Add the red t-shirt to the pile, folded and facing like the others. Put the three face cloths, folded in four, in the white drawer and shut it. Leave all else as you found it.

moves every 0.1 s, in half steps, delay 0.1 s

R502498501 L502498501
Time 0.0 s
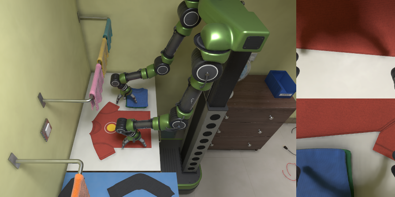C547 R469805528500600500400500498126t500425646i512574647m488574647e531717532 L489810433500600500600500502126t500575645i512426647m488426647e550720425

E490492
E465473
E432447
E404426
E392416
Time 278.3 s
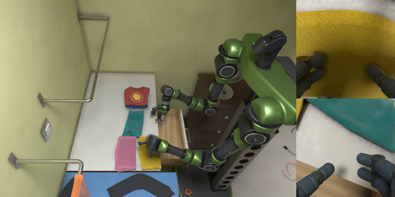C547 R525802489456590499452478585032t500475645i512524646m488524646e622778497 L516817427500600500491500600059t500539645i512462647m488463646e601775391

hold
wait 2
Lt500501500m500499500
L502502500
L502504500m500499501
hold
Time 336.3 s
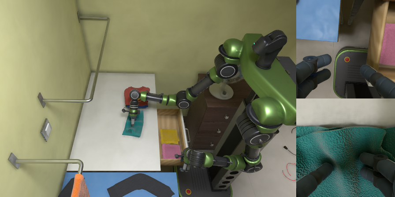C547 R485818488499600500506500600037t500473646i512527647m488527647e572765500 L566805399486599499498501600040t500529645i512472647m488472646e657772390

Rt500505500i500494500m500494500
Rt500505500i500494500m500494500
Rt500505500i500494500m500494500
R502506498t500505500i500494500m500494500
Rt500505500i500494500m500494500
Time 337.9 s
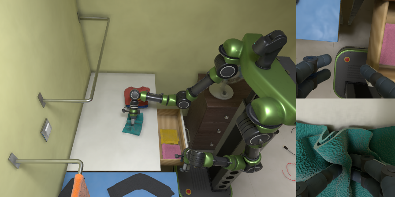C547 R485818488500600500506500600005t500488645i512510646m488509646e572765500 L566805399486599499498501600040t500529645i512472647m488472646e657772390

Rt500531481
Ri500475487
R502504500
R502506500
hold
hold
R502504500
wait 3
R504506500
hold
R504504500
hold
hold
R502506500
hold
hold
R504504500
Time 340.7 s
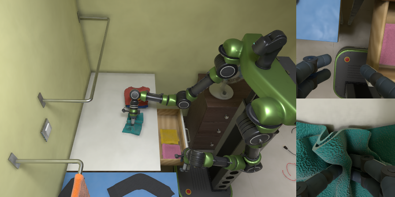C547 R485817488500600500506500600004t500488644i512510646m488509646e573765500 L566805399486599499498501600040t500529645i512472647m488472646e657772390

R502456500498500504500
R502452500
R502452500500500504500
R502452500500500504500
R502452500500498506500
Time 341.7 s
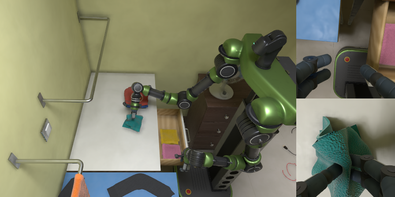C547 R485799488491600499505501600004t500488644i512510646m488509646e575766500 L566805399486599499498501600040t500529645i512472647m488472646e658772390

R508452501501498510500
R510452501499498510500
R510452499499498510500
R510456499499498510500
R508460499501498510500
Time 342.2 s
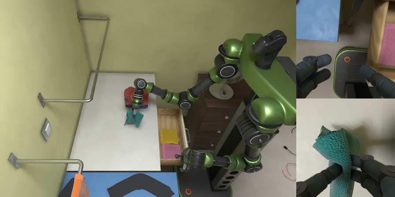C547 R486790488485599499503501600004t500488644i512510646m488509646e576767500 L566805399486599499498501600040t500529645i512472647m488472646e658772390

R506468500
R506476500500500506500
R504484500
hold
hold
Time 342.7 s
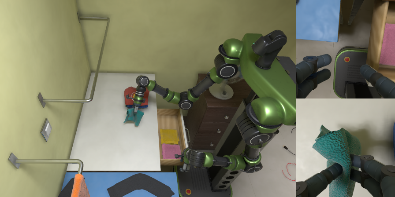C547 R487784488479598500503501600004t500488644i512510646m488509646e577767500 L566805399486599499498501600040t500529645i512472647m488472646e658772390

hold
hold
hold
hold
hold
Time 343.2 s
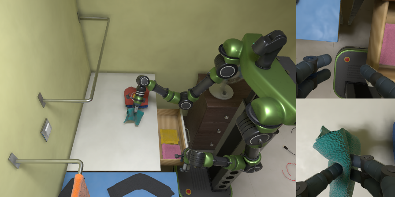C547 R487784488479598499503501600004t500488644i512510646m488509646e577767500 L566805399486599499498501600040t500529645i512472647m488472646e658772390

hold
hold
hold
hold
hold
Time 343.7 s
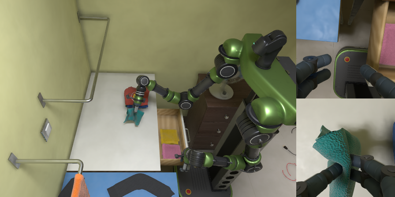C547 R487784488479598499503501600004t500488644i512510646m488509646e577767500 L566805399486599499498501600040t500529645i512472647m488472646e658772390

hold
hold
R502490500e498490500 L502490500e500492502
R502474500e498474500 L502474500e500476502
R502454500e498458500 L502456500e498460502
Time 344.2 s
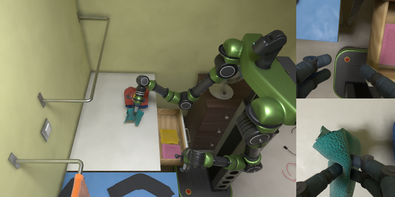C547 R487783488480598499503501600004t500488644i512510646m488509646e577766500 L566805399486599499498501600040t500529645i512472647m488472646e658771390

R502440500e496446500 L502440500e496450500
R502434500e494442500 L502434500e496446500
R502436500e496442500 L502438500e496444500
R502448500e500444500 L502450500e500444502
R502468500e504460500 L502468500e502456502
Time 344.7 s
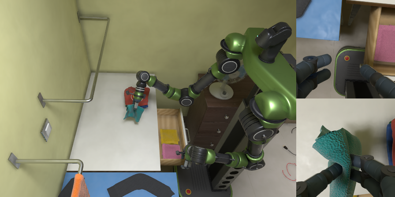C547 R487772488479598499503501600004t500488644i512510646m488509646e576755500 L566793399486599499498501600040t500529645i512472647m488472646e657760390

hold
L502496500
hold
hold
hold
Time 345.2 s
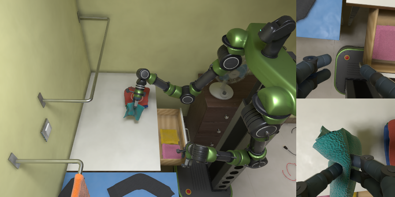C547 R487769488479598500503501600004t500488644i512510646m488509646e577752500 L566791399486599499498501600040t500529645i512472647m488472646e658757390

hold
hold
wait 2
R510500503500498502500
R519502507502498502500
R531506514506498504500
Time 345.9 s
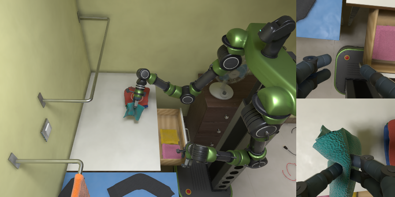C547 R488769489479598500502501600004t500488644i512510646m488509646e578753500 L566790399486599499498501600040t500529645i512472647m488472646e658757390

R541510519510498505500
R552514525513496507500
R560516530515496507500
R564518532515496507500
R564518534517496509500
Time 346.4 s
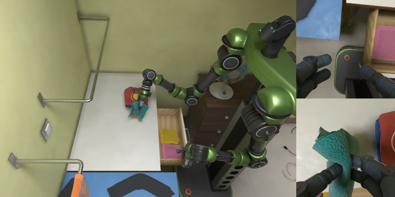C547 R498772494475596507500493600004t500489644i512510646m488509646e588757500 L566790399486599499498501600040t500529645i512472647m488472646e658757390

R564518534517494509500
R565518536517494509500
R565518536515496507500
R563518538515496507500
R563516538515496507500
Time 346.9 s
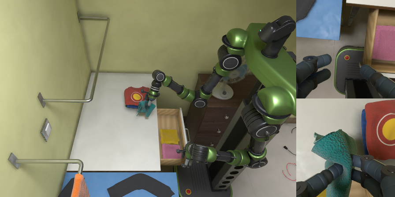C547 R509776500469594516498483599004t500489644i512510646m488509646e600761499 L566790399486599499498501600040t500529645i512472647m488472646e658757390

R563516538515496507500
R563514540513498507500
R563514542511498507500
R563514544
R565514544506498506500
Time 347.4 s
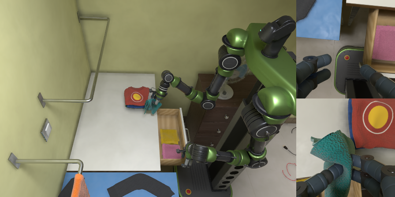C547 R521779509464590523497474597004t500489644i512510646m488509646e615763498 L566790399486599499498501600040t500529645i512472647m488472646e657757390

R565512546506498506500
R563512546506498506500
R561512546506498504500
R559514546506498504500
R557514546508498505500
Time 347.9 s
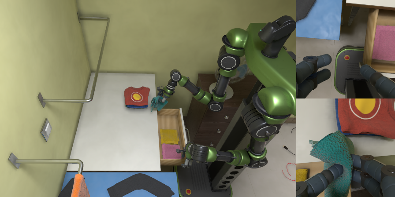C547 R535782519460588526497470595004t500489644i512510646m488509646e630762493 L566790399486599499498501600040t500529645i512472647m488472646e657757390

R553516546
R549520547506500504500
R545524547506500500500
R541528549504502496500
R538534554503502492500
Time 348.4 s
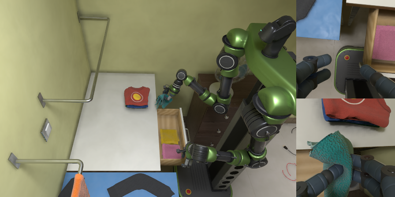C547 R545786529458586529497467594003t500489644i512511646m488509646e637761487 L566790399486599499498501600040t500529645i512472647m488472646e657757390

R536540558501504490500
R534546558501504490500
R532550556501504490500t500529482
R530554550501504490500
R525556540501504490500
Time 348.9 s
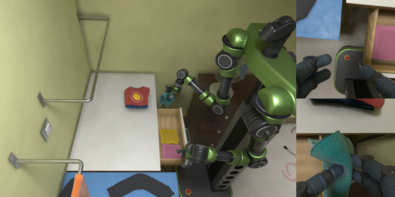C547 R551795539464588531497466594003t500489644i512511646m488509646e634761485 L566790399486599499498501600040t500529645i512472647m488472646e657757390

R520560529501504490500
R517566515501504488500
R512570505501504486500
R510574497501506484500
R507574491501506482500
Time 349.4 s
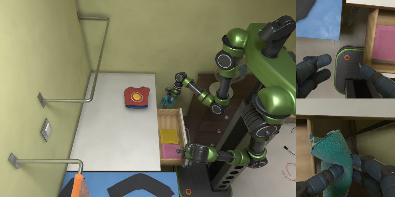C547 R555810544474591532497466594003t500489644i512511646m488509646e633762486 L566790399486599499498501600040t500529645i512472647m488472646e657757390

R505562486499506484500
R502546476497504484500
R501530458495504486500
R502520440493504488500
R503516426491504489500
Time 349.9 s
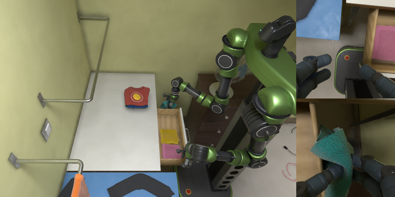C547 R555819539484594531497468595004t500489644i512511646m488509646e633762487 L566790399486599499498501600040t500529645i512472647m488472646e657757390

R504514420491504489500
R505518421493502490500
R505524425497502492500
R504528436500502494500
R502530446
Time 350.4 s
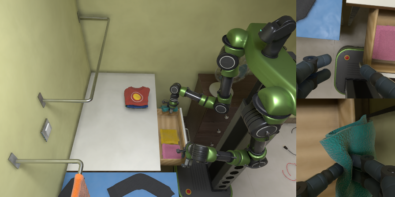C547 R556823524492596528497471596004t500489644i512510646m488509646e638761488 L566790399486599499498501600040t500529645i512472647m488472646e657757390

R503526458500502496500
R502522470
R503512482500500498500
hold
hold
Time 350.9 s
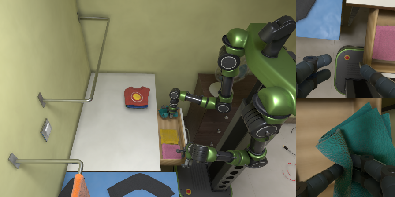C547 R556828517494596529497471596004t500489644i512510646m488509646e640761490 L566790399486599499498501600040t500529645i512472647m488472646e657757390

hold
hold
R500500500
hold
hold
hold
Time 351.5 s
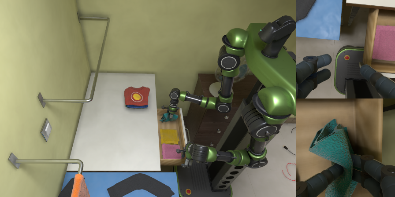C547 R556828516494596529497471596004t500489644i512510646m488509646e640761490 L566790399486599499498501600040t500529645i512472647m488472646e657757390

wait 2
R502500496
R501500492502500500500
R501502488
R501504486
R501504486502502500500
R501504486
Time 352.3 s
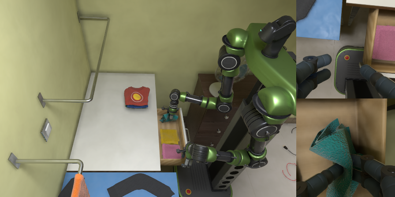C547 R556828514494595530497470595004t500489644i512510646m488509646e641760491 L566790399486599499498501600040t500529645i512472647m488472646e657757390

R501506486
R501506486502500500500
R501506486
R501506486
R501506486502500500500
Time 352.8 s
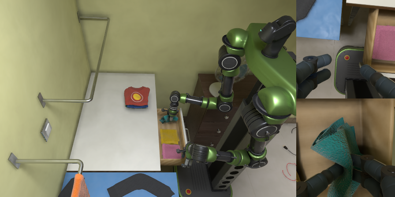C547 R556830512495595531498469595003t500489644i512510646m488509646e642760492 L566790399486599499498501600040t500529645i512472647m488472646e657757390

R501508486
R501508486
R501508486502502498500
R501508488
R499508488
